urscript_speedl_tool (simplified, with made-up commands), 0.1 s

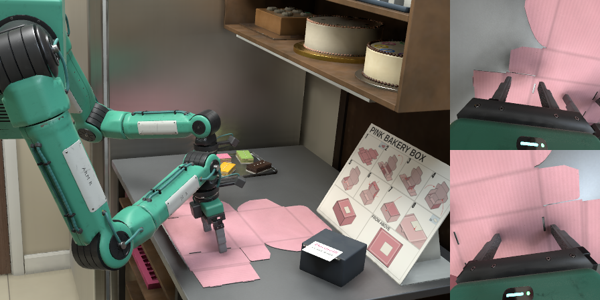R 13 777 1479, 20 98 8, 35 0 -94, 110. L -11 744 1678, 8 100 -5, 35 -8 -94, 58. Base. Camera 794, 2 34 94, 100 -5 0

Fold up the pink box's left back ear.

right: speedl(in_tool([0.000, 0.000, 0.000, 0.00, 0.00, 0.00]), a=5)
right: rq_move(0)
left: speedl(in_tool([0.082, -0.071, 0.091, 0.05, -0.06, 0.00]), a=5)
left: rq_move(120)
set_base([0.000, 0.000, 0.00])
